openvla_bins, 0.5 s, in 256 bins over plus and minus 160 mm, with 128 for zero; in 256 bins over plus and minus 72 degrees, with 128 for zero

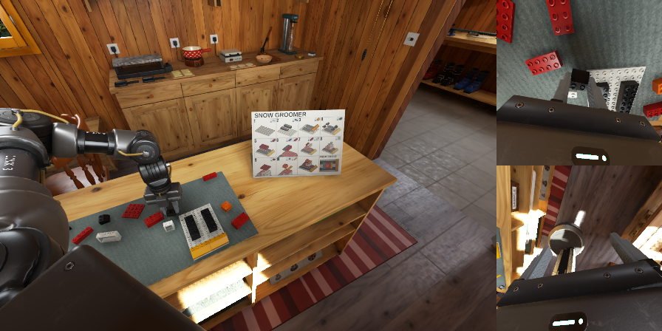R 462 140 306, 0 74 67, 88 31 -35, 110. L -285 165 753, 0 74 67, 98 -12 14, 30. Base. Head 28 42. Camera 689, 0 -74 -67

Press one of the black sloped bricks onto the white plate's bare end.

128 128 128 128 128 128 255 158 126 135 128 111 112 45 128 128 128 128 128
